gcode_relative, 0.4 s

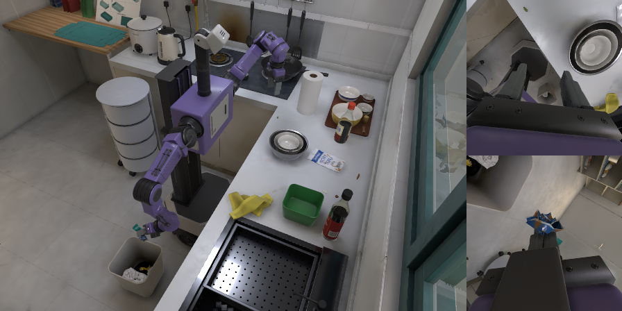R -75 -510 492, -75 -30 -59, -24 -70 67, 6. L 329 200 1052, 1 0 -100, 71 -70 1, 60. Base. Camera 688 -1099 1899, -29 65 -70, 91 42 2

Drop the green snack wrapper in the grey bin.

T1 G91 G1 X-38.0 Y-23.7 Z-97.9 A2.2 B-2.7 C22.8 S4.7
T2 G91 G1 X0.0 Y0.0 Z0.0 A0.0 B0.0 C0.0 S59.0
